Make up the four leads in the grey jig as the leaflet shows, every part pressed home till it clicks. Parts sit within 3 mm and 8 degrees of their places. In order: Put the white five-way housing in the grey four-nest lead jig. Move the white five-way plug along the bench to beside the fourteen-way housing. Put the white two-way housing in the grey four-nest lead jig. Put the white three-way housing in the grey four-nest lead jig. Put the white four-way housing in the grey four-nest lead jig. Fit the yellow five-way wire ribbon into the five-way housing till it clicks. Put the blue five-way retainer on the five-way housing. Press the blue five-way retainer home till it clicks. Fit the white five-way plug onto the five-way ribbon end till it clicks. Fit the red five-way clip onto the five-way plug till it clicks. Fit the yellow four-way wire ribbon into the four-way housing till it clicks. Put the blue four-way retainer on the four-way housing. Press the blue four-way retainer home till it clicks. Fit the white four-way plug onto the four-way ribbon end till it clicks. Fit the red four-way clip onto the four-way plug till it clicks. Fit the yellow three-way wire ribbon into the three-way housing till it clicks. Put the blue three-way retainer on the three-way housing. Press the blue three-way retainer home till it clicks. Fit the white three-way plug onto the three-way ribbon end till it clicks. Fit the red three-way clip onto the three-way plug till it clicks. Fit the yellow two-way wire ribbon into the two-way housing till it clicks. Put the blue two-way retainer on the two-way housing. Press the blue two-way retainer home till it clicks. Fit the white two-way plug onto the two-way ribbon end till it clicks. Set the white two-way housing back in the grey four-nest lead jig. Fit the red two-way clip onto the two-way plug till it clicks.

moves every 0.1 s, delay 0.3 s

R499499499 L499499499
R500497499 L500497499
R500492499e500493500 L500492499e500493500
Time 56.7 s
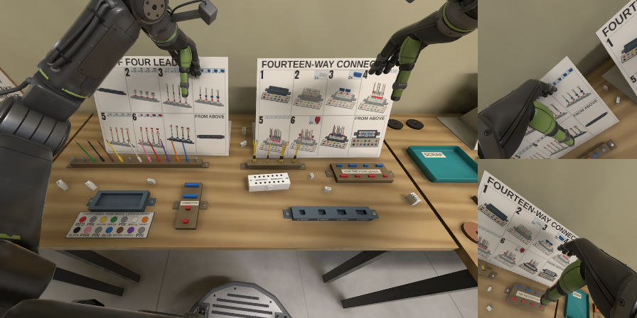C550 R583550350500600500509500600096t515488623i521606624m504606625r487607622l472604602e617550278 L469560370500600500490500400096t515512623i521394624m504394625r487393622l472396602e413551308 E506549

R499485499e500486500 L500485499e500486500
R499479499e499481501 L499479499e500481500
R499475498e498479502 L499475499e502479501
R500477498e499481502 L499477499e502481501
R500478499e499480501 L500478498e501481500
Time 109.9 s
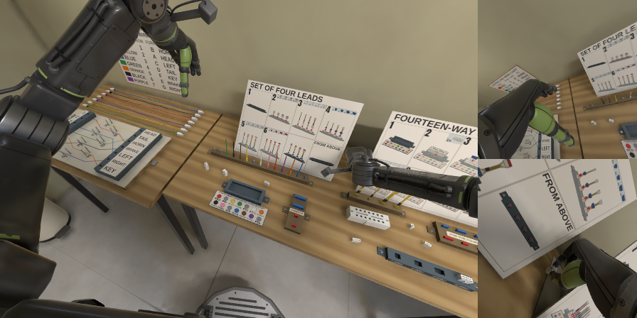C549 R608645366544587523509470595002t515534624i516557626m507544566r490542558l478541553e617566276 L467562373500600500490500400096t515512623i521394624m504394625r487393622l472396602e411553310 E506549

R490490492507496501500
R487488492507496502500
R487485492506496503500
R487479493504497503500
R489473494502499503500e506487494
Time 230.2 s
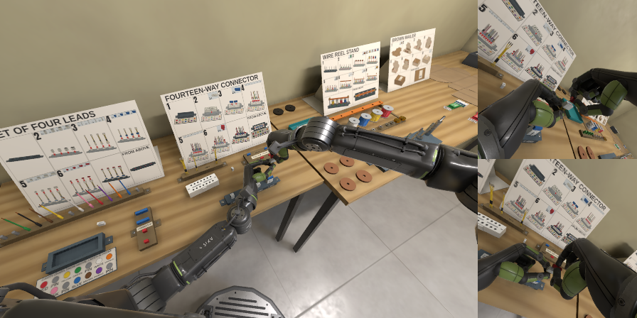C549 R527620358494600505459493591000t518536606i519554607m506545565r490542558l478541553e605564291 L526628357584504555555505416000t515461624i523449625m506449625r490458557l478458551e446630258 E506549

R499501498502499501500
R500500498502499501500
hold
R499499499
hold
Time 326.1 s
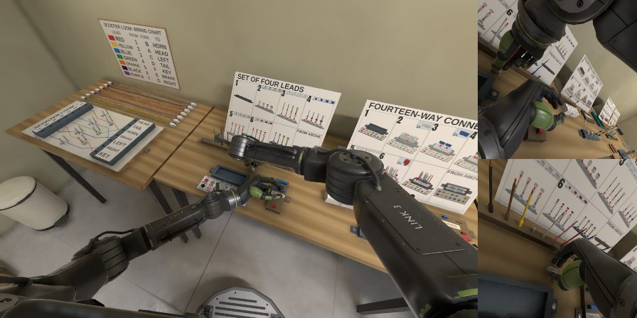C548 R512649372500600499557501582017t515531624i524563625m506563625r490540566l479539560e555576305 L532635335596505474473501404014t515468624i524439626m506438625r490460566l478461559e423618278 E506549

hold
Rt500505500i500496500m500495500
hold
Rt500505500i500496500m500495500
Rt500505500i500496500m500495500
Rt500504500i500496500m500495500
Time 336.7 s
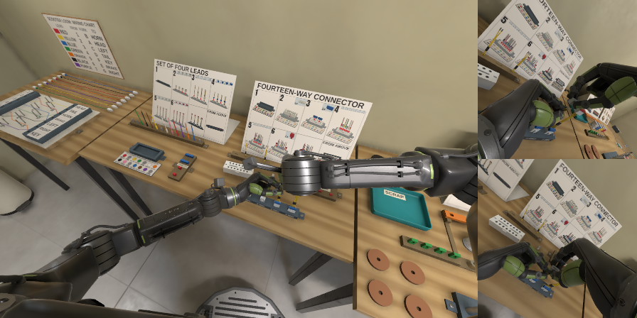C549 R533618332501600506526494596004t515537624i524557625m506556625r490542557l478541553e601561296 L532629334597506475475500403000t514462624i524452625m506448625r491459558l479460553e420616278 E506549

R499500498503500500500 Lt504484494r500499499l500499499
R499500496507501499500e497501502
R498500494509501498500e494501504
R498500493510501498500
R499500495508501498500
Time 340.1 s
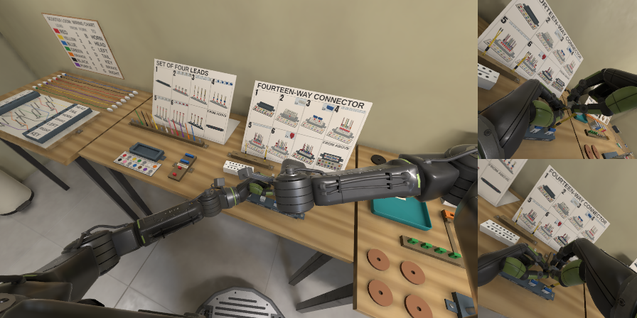C549 R532618330504598517534482592004t516537625i524557625m506556625r490542557l478541553e598563298 L532629334597506475475500403000t514461624i524451625m506447625r490458556l478458551e420616278 E506549

R500501499
R500501500499500501500 L500499499499500501500
R501501502494500503500 L500498499494500503500
R502500504489500504500 L500498499490500505500
R502499503491500503500 L499499499492500503500
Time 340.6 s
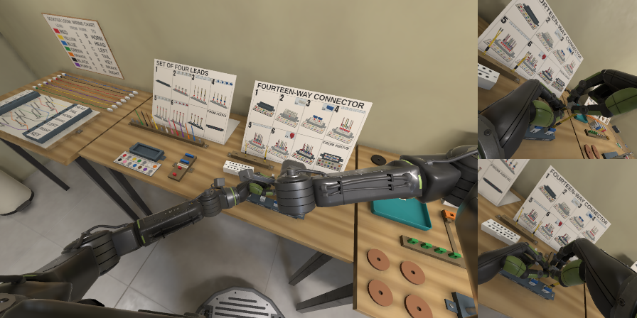C549 R532619330503598517532482593004t516537625i524557625m506556625r490542557l478541553e599564297 L532629334597506475475500403000t514461624i524451625m506447625r490458556l478458551e420616278 E506549

L499499499497500501500
Lt505484494r500499500
hold
Rt500507498i499497499m500497499
hold
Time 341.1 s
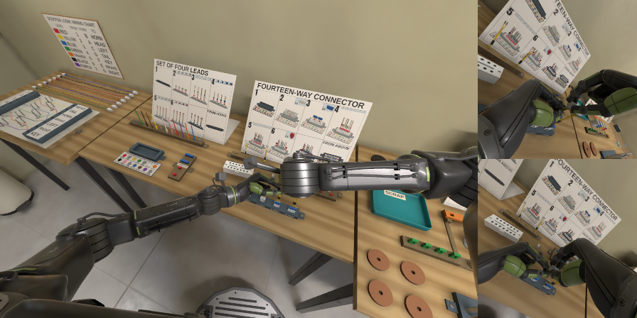C549 R533619331499600505533495594004t516537625i524557625m506556625r490542557l478541553e601563295 L532630333596507475476488404000t514461624i524450625m506447625r490458556l478458551e416610284 E506549

hold
hold
hold
hold
Rt501513495i498494497m500494497
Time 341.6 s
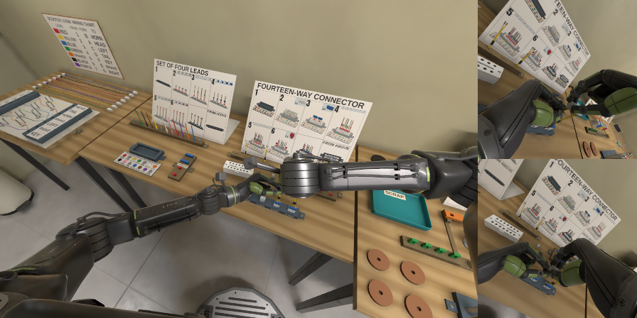C549 R533619331499600506533495594004t515537625i524557625m506556625r490542557l478541553e601563296 L532629333596508475475489404000t515461624i524450626m506447625r490457556l478458551e416610284 E506549

R500500499501500501500t502522491i498489496m499490496
R500502499t502525489i497487495m499488494l500501499
R500504498r500501499
R500505498t503525489m499487494
R500506498m499488494r500501499l500500499
R500507498 L500498500
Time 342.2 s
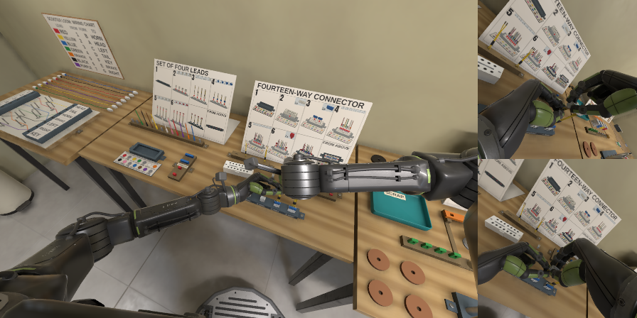C549 R533620331498600507533494594002t515539624i523556625m507556625r490542557l478542552e602563295 L532630333596508475476489404000t515461624i524450626m506447625r490457556l478458551e416610284 E506549

R500508498e498500501
R500508498e498501501
R500509498
hold
R501508497
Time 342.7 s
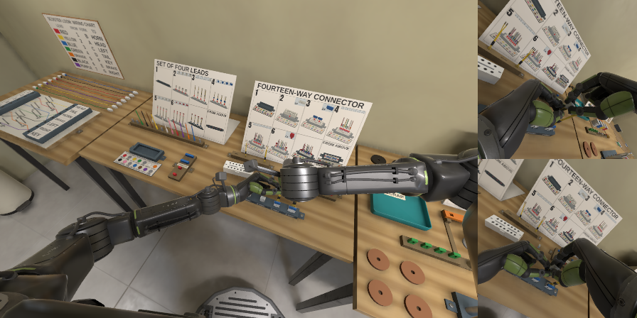C549 R533621331498600507533494594002t515539624i522556625m507556625r490543556l478542551e601564296 L532630334596508475476489404000t514460624i524450625m506447625r490457556l478458551e416610284 E506549

hold
hold
R500505498
R500502498 Lm499508496
R500500498
R500499498
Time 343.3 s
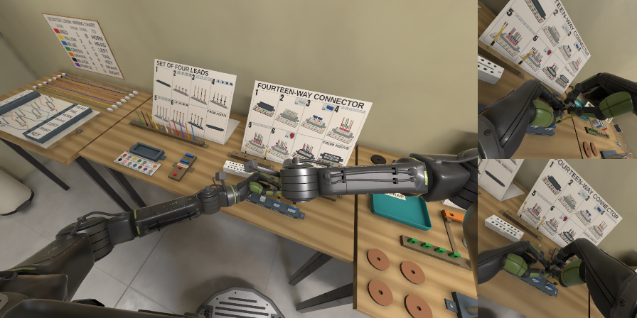C549 R533621331498600508533494594002t515539624i522556625m507555625r490543556l478542551e601564296 L532629334596508475476489404000t514460624i524450625m506447625r490457556l478458551e417610285 E506549

hold
R500500498
hold
hold
Rt502521491i499490496m498489495
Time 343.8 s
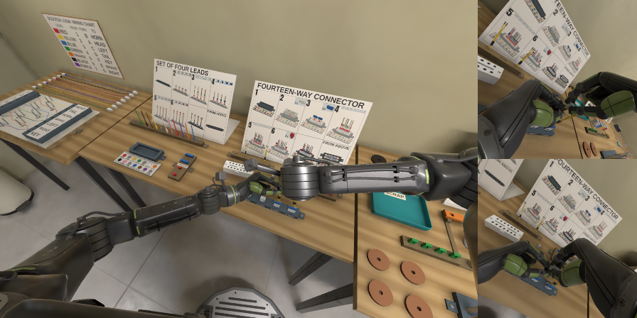C549 R533621331498600507533494594002t515539624i522556625m507556625r490543556l478542551e601563295 L532629334596508475475489404000t514460624i524450625m506447625r490457556l478458551e416610284 E506549

Rt502518493i500492497m498491496
Rt501516494i500493497m499492496
Rt501515494
Rt501513495m500492496
Ri498494498m499493497
Rt501512496
Rt501515495i499493498m499492497
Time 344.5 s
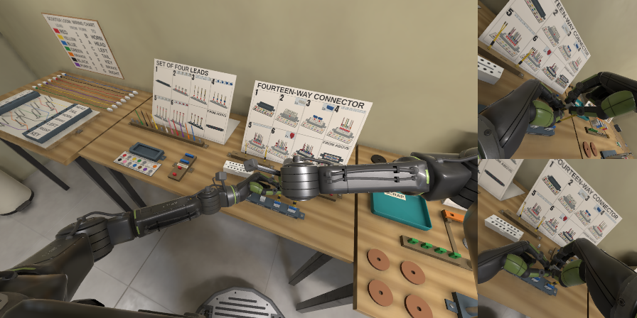C549 R533621331498600507533494594003t515538624i524557625m507556625r490543556l478542551e601563295 L532629334596508475475489404000t514460624i524450625m506447625r490457556l478458551e416610284 E506549

Rt503523491i498489496m499488494
R500501499t503525489i498487495m499487493
R500503499t503525489m499486493
R500505498
R500507498
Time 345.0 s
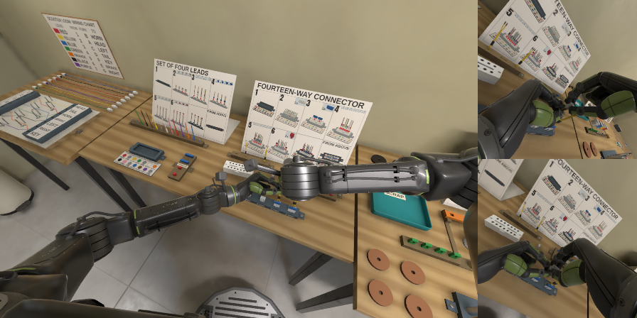C549 R533621331498600507533494594002t516539624i523557625m507556625r490543556l478542551e601563295 L532629334596508475476489404000t514460624i524450626m506447625r490457556l478458551e416610284 E506549

R499508497
R500510497
R500511497
R500511498
hold
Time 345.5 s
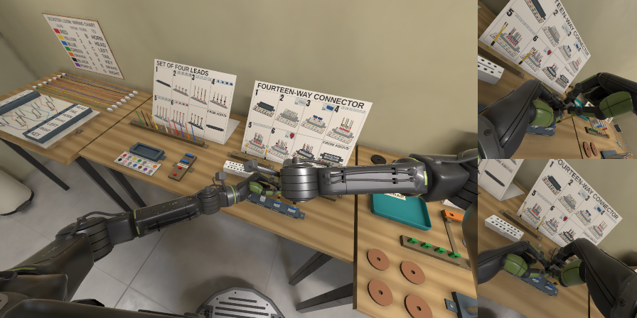C549 R533622331498600508533493594002t516539624i523556625m508556625r490543556l478542551e601564296 L532629334596508475476489404000t514460624i524450625m506447625r490457556l478458551e416610284 E506549

hold
R500504497
R500502497 Lt508484494
R500499498
R500497498
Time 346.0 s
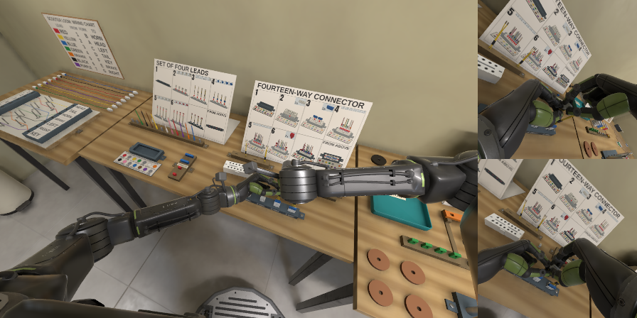C549 R533623331498600507533494594002t516539624i523556625m508555625r490543556l478542551e601565295 L532630334596508475476488404000t512460624i524451625m506447625r490457556l478458551e416610284 E506549

R500496498
hold
R499499498
hold
hold
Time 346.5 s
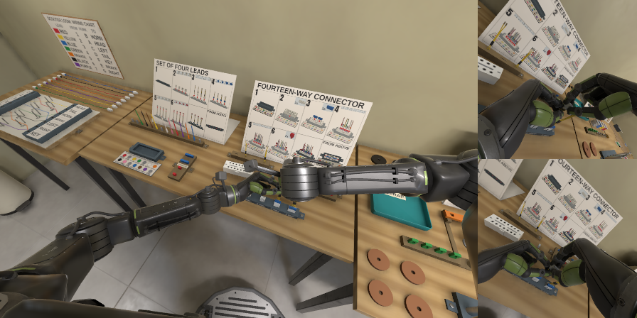C549 R533621331498600507533494594002t516539624i524556625m508555625r490543556l478542551e601564295 L532629334596507474475489404000t513460624i524451625m506447625r490457556l478458551e416610284 E506549

Rt502524490i498489496m497488494
Rt501520492i498491497m497490495
Rt501517493i498492497m498491496
R500500499t500515494m499492496
Rt500514495i499492497
Rt500513495i499493497m499493496
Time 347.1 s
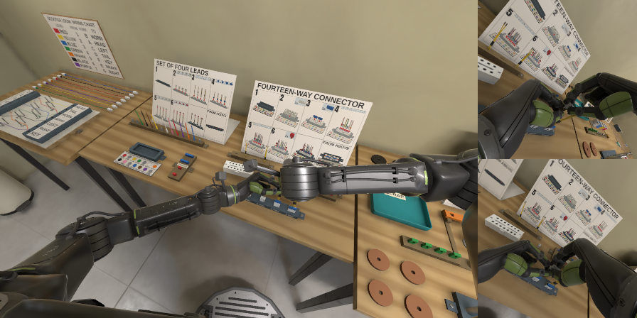C549 R533621331498600507533494594002t516539624i523557625m506556626r490543556l478542551e601564295 L532629334596507474475489404000t514460624i524451625m506447625r490457556l478458551e416610284 E506549

Rt501512496i499494498m499493497
R500499499t500511496m500494497
R500498499t500510497i500495499
R500496499
R500495499t500509497i499495498m499494498
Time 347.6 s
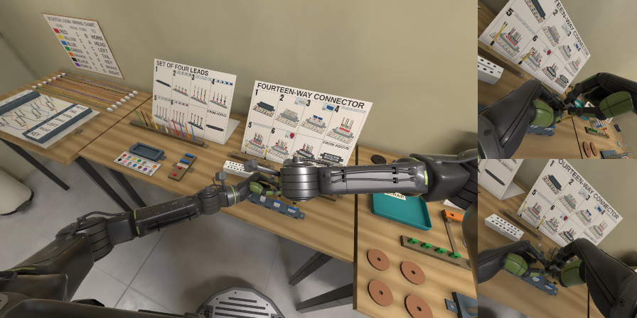C549 R533621331498600506533494594003t515538624i523557625m506556626r490543556l478542551e601564295 L532629334596508475475489404000t514460624i524451625m506447625r490457556l478458551e416610284 E506549

R500495499m499495498
R500495499
R500493499e500493501
R500492499t501509497
Ri500496499
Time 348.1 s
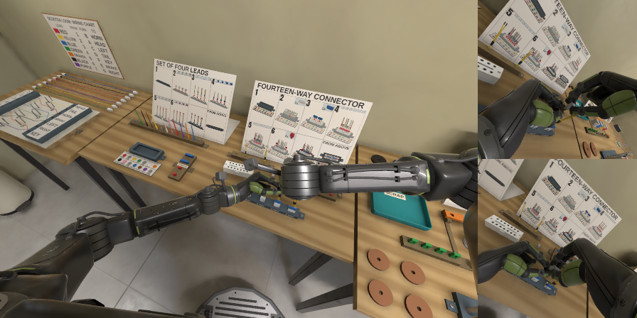C549 R533620331498600506533494594004t515538624i523557625m506556626r490543556l478542551e602563295 L532629334596508475475489404000t514460624i524450626m506447625r490457556l478458551e416610284 E506549

hold
Lt507484494i498506498m500508496
hold
Lt506486495m500507496
L499499497t503490496i498505498m499505497
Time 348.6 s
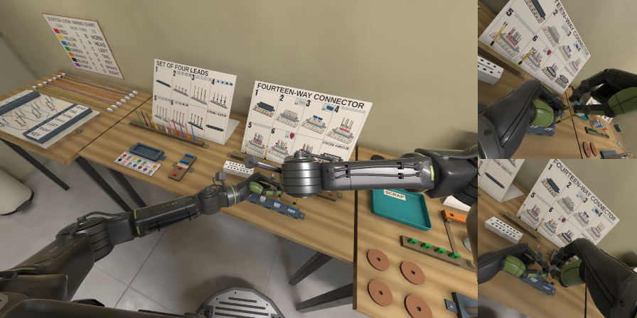C549 R533618331498600506533494594004t515538624i524557625m506556626r490543556l478542551e602561295 L532629334596508475475489404000t515460624i524450626m506447625r490457556l478458551e416610284 E506549

L498499495t502492498i499504499m499504498
L498499495t502494498i499503499l501501501
L499499496t502494499m500503499r500501502l501501502
Lt502495499i500501500m500502499l501501502
Lr500501503l500501502
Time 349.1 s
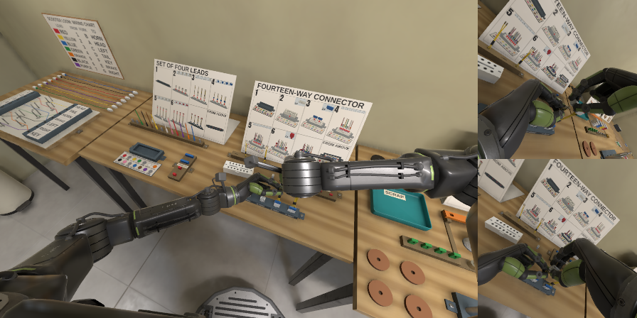C549 R533618331498600506533495594004t515538624i524557625m506556626r490543556l478542551e602561295 L531629333596508475475489404000t515461624i524450626m506447625r490457556l478458551e416610283 E506549

Lm500502499r500501503l500501502
Lt502496499i499502499l500501502
Lt501497499m500502499
Lt500499500i500501500m500501500r500500499l500500499
L499498499t500501500i500499500m500499500
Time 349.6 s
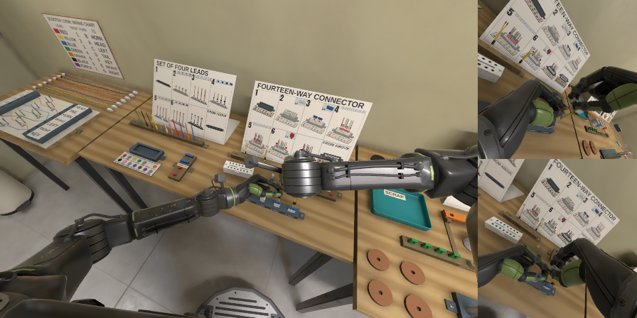C549 R533618331498600506533495594004t515538624i524557625m506556626r490543556l478542551e602561295 L531629332596508475476489404000t514461625i525449626m506447625r490459560l478460554e415610283 E506549

Lt500503500i500497500m500497500l500499499
L500499499t501505500i501495500m500495500
Lt501516500i500484500m500484500r500500502l500500502
Lt501514500i501482500m500485500r500502503l501501504
Li499486500r500502503
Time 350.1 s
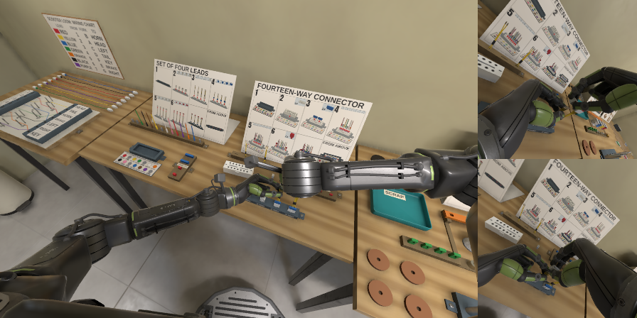C549 R533618331498600506533494594004t515538624i524557625m506556626r490543556l478542551e602561295 L531629332596508475476489404003t514464625i524447626m506445625r490459559l478459554e415610283 E506549

Lt500503500r500501503l501501503
Ll500500502
Lr500500502
Ll500500501
Lr500499501
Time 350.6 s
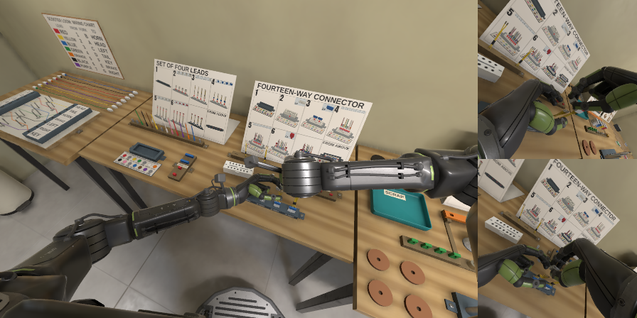C549 R533618331498600506533494594004t515538624i524557625m506556626r490543556l478542551e602561295 L531629332596508475475489404035t515478625i524429626m506429625r490461564l479461559e415610283 E506549

Lr500499501
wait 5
L500506499504500498500e506508494
L500512500507500497500e512516485
L500514500508500497500e514518483
L500511499507500497500
L500506499
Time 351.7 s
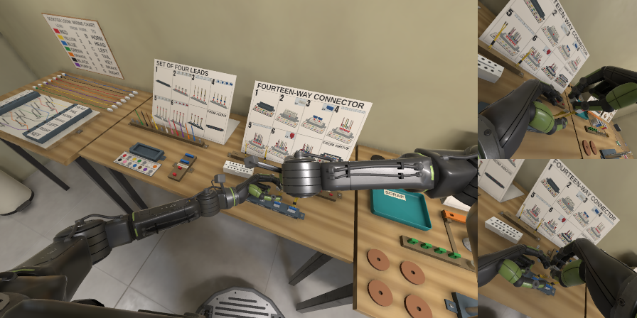C549 R533618331498600506533494594004t515538624i524557625m506556626r490543556l478542551e602561295 L531630332596507474475491404035t515478625i524428626m506429625r490460566l479461559e416612282 E506549

hold
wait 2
L500499499
hold
hold
L500499500t500493500i499507500m500505500
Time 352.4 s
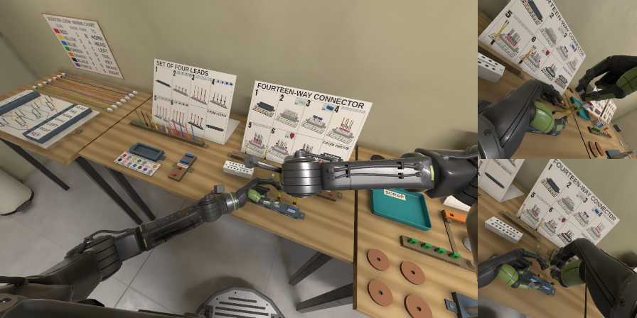C549 R533618331498600506533494594004t515538624i524557625m506556626r490543556l478542551e602561296 L531636332597506475475501403035t515478625i524428626m506429625r490460566l479461559e421617276 E506549

L500499501
L500499501t500494500i500507500m500505500
L501499501t500494500i500507500m500505500
Lt500495500i500507500m500505500
Rt501508498i499495498 L500499500t500494499i500507499m500505500
L500500501t500494499i500507499m500505500
Lt500495500i500506500m500505500
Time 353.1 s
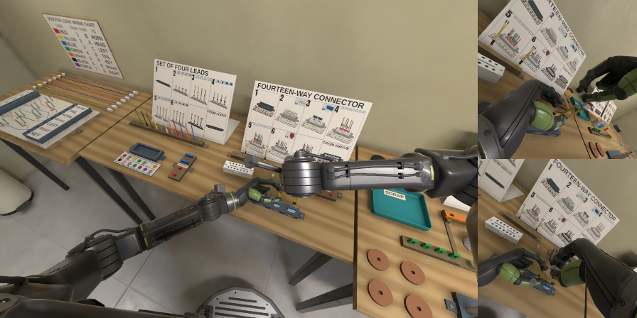C549 R533618331498600506533494594004t515538624i524557625m506556626r490543556l478542551e602561296 L532636333597506475475501403017t515469625i524438626m506436625r490460566l479461559e422617277 E506549

Li500505500m500505500
Li500504500m500501500
Lt500496499i499502499m500502499
Lt501492497i499502498m500504498r500500498l500500498
Lt501490496i499503498m500506497r500500497
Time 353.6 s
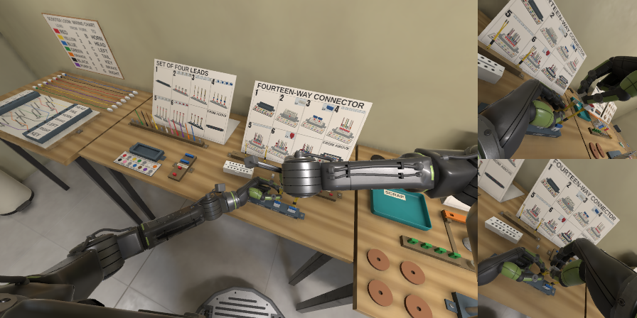C549 R533618331498600506533495594004t515537625i524556625m506556626r490543556l478542551e602561295 L532636334597506475475501403003t515463625i524448626m506443626r490460566l479461559e422617277 E506549

Ll501500497
Lt501492497i499506498m499505498r500500497
Lr500500497l501499498
Ll500500498
Lr500500497l500500498
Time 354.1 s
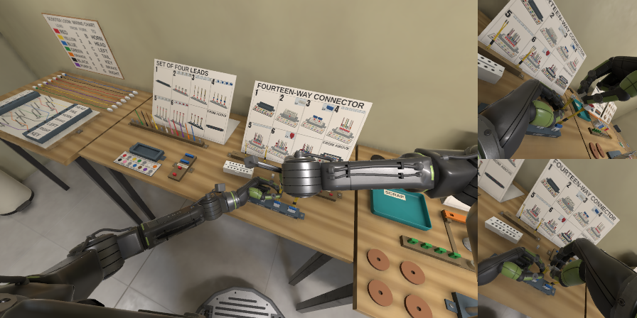C549 R533618331498600506533494594004t515537625i524556625m506556626r490543556l478542551e602561296 L532636334597506475475501403000t515460623i524448625m507444625r490460563l479461557e422617277 E506549

hold
Lr500499497l500499498
hold
L499499499497500501500
L499498499494500503500r499499499l500499498
L500498499490500504500
L500498499488500505500
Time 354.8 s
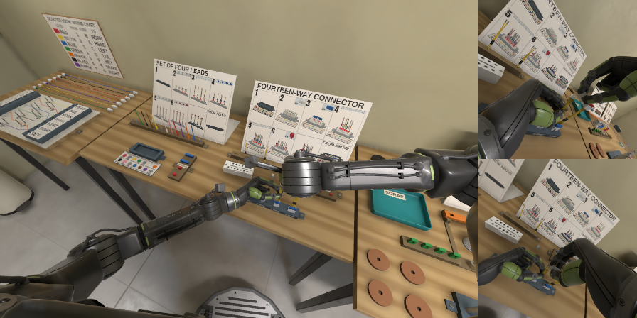C549 R533618331498600506533494594004t515537625i524556625m506556626r490543556l478542551e602561296 L532636334597506475475501403000t515460623i524449625m506445625r491459558l479460553e422617277 E506549

L499498499488500505500i498506498r500499499
L499499499490500504500
L500498498492500503500
L500499498494500503500
hold
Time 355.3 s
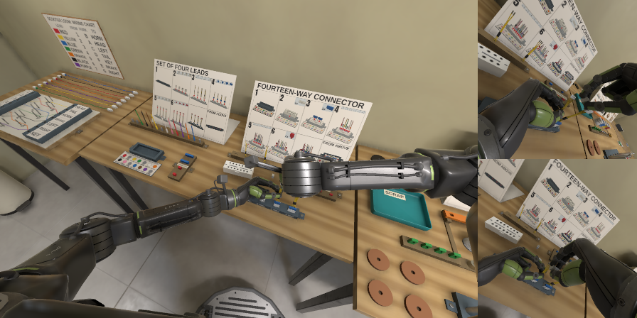C549 R533618331498600506533494594004t515537625i524556625m506556626r490543556l478542551e602561295 L531635334596508474476479405000t515460623i524449625m506445625r490458556l478459551e416608287 E506549

L500499499
hold
hold
hold
hold
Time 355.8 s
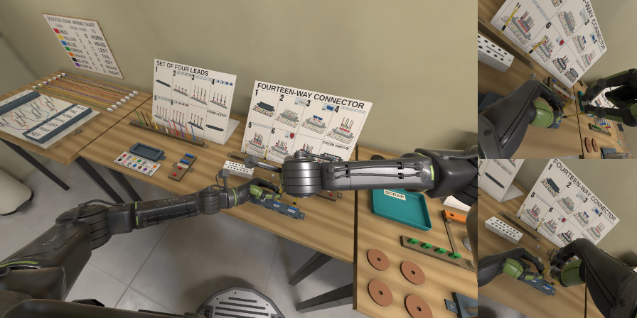C549 R533618331498600506533494594004t515537625i524556625m506556626r490543556l478542551e602561295 L532635333596509474477472407000t515460623i524450625m506445625r490458556l478459551e416605290 E506549

hold
Lt501494498i499504498m500502499r500499500
Lt501496499i499503499
Lt501497499i499502499m500501500r500500501l500500501
Lt501498500r500501502l500501502
Lt501498500m501500500r500501503l501501503
Lt501498500i500502500r500501503
Li500501500l501500502
Lt501499499i500502499m499500500r500501502l500500502
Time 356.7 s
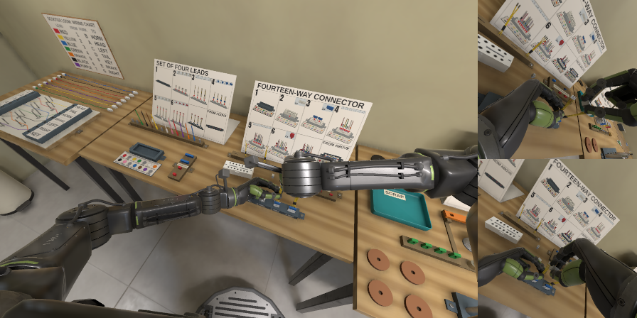C549 R533618331498600506533494594004t515537625i524556625m506556626r490543556l478542551e602561295 L532635333596509474477472407000t515461624i523449625m506444625r490458557l478459552e416605290 E506549

Rt501510497i499497499 Ll500501502
Lr500500502
hold
Li500501500
Lt500499500i500501500r500500499
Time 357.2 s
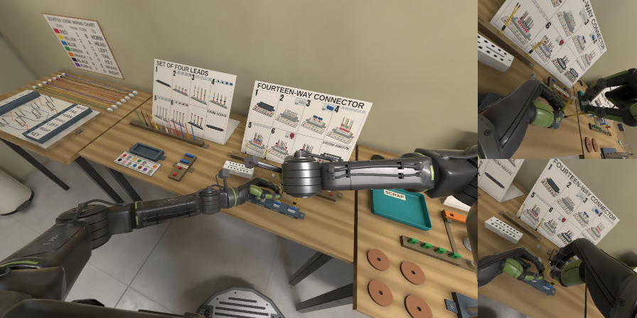C549 R533618331498600506533494594004t515537625i523556625m506556626r490543556l478542551e602561295 L532635333596509474477472407000t515462624i524449625m506444625r490459561l479460556e416605290 E506549

Lt500501500i500499500m500499500
Lt500504500i500496500m500496500
Lt500506500i501493500m500494500
Lt500512500i501484500m500488500r500500502l500500502
Li500485500
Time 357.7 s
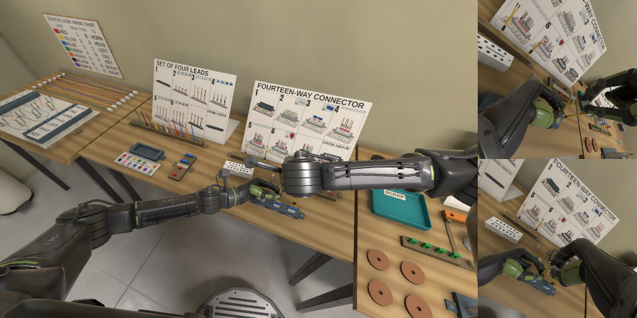C549 R533618331498600506533494594004t515537625i523557625m506556626r490543556l478542551e602561295 L532635333596509474477472407001t515462624i524449625m506444625r490459561l479461556e416605290 E506549

hold
Li499496500r500500502l500500502
hold
Lr500500502
Lr500501501
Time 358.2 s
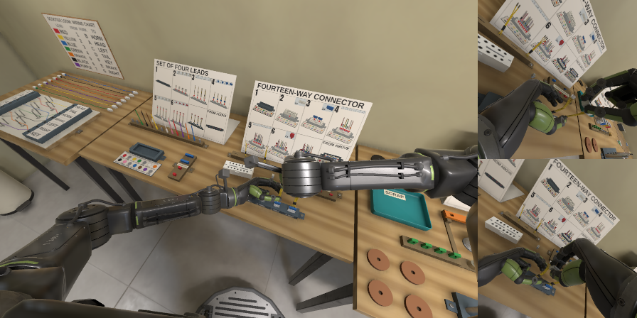C549 R533618331498600506533494594004t515537625i523557625m506556626r490543556l478542551e602561295 L532635333596509474477472407028t515474624i524432625m506431625r490459563l478461558e416605290 E506549

Lr500501501
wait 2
L500499500504501498500t500496500i500504500m500505500
L500499500508501497500
L500499499510500496500i500504500m500505500
L500499500510500496500t500497501i500504500m500505500
L500500500508500497500i500504500m500505500
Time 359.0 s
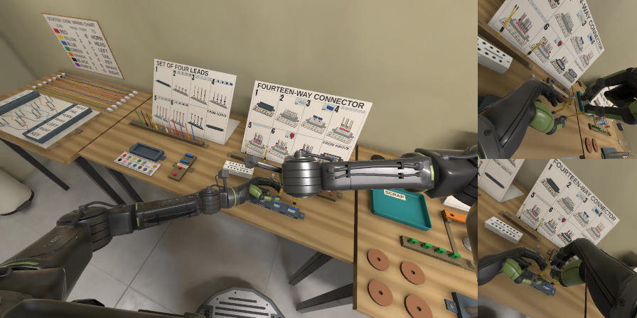C549 R533618331498600506533494594004t515537625i523557625m506556626r490543556l478542551e602561295 L532635334596509473476476406026t515474624i524433625m506433625r490460566l478461559e416606289 E506549

L500499499506500497500t500497500i500504500m500505500
Lt500495500i500504500m500505500
L500499499t500495500i500504500m500505500
Lt500495500i500505500m500505500
Lt500495500i500505500m500505500
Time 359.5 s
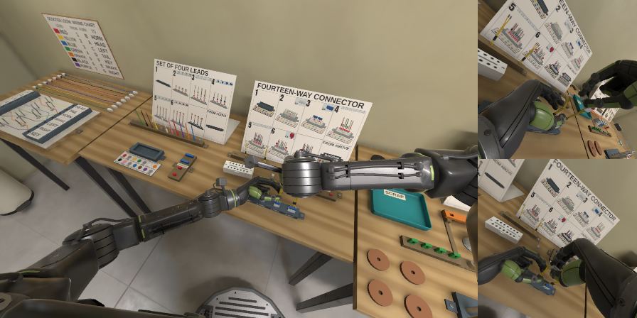C549 R533618331498600506533495594004t515537625i523557625m506556626r490543556l478542551e602561296 L532635334596507474475492404014t515469624i524439625m506441625r490460566l478461559e419613282 E506549

Lt500495500i500505500m500505500
Lt500495500i500505500
Lt500498499i500501500m500501499
Rt500509497 Lt500494498i499501499m500503498r500500499l501500499
Lt501490496i499503498m500505497r500500497l501500497
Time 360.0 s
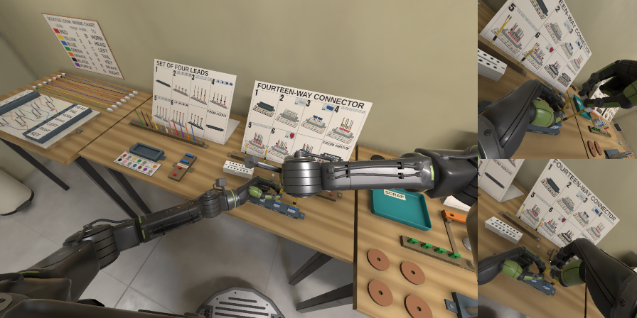C549 R533618331498600506533494594004t515537625i523557625m506556626r490543556l478542551e602561295 L532635334596507474475492404000t515462625i524447626m506448626r490460566l478461559e419614281 E506549

Lt501489496i499504498m500506497
Lt501489496i499505498m499507496r500500497l501500497
Lr500500497l500500498
Ll500500498
Lm500507497r499500497l500500498
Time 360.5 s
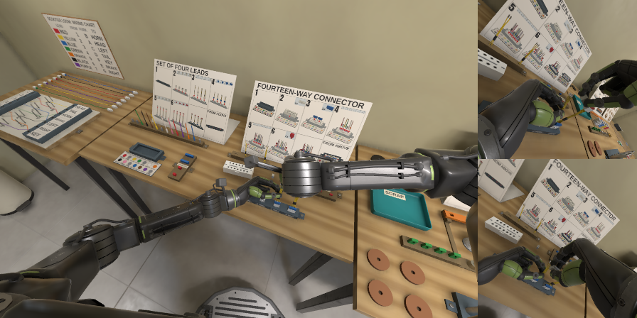C549 R533618331498600506533494594004t514537624i523557625m506556626r490543556l478542551e602561295 L532635334596507474475492404000t515460624i524447625m507448626r491460563l479461557e419614281 E506549

hold
Lr500499497l500499498
hold
hold
Li499504499r500499499l500499499
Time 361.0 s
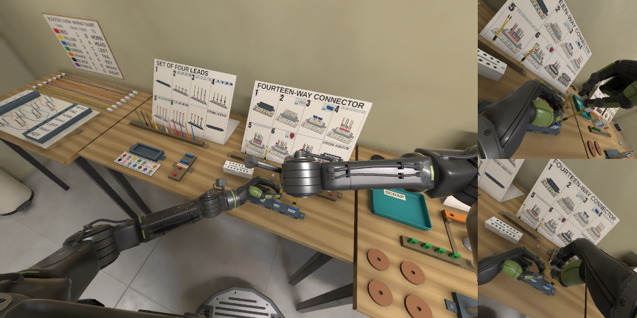C549 R533618331498600506533494594004t514537624i523557625m506556626r490543556l478542551e602561295 L532635334596507474475492404000t515460624i524447625m507448626r490460559l479460553e419614281 E506549

hold
hold
Lt500490497m499507496r499499499l500499499
hold
hold
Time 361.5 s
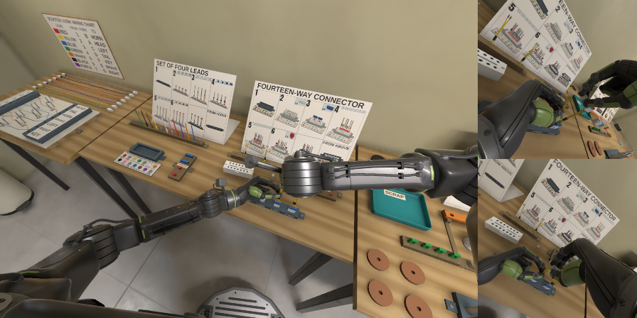C549 R533618331498600506533494594004t514537624i523557625m506556626r490543556l478542551e602561295 L532635334596507474475492404000t515460624i524447625m507448626r490459557l478459552e419614281 E506549

hold
hold
hold
hold
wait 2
L499499499501500500500
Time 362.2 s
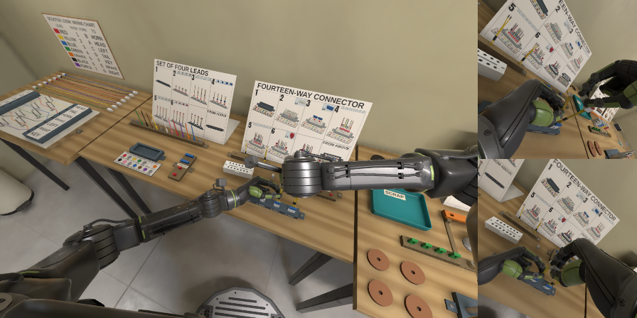C549 R533618331498600506533494594004t514537624i523557625m506556626r490543556l478542551e602561295 L532635334596507474475492404000t515460624i523447625m507449625r490458556l478458551e419614281 E506549

L499499499504500499500
L499499499507500497500e505507492
L500499498508500496500
L499499499507499497500
L499499499
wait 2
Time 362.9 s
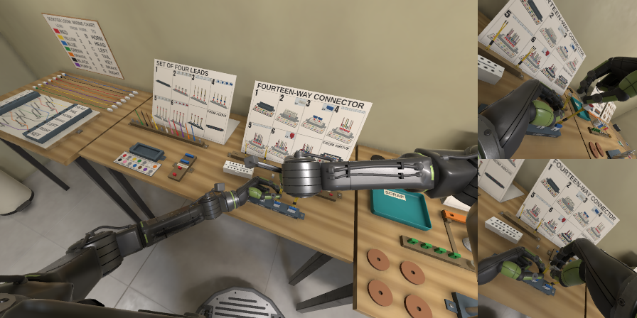C549 R533618331498600506533494594004t514537624i523557625m506556626r490543556l478542551e602561295 L531636333597506475475502403000t515460624i523447625m507449625r490458556l478458551e421616278 E506549

L500499499503500499500
L500499499505500498500
L500499499505500498500
L500499500504500498500
L500499499503500499500
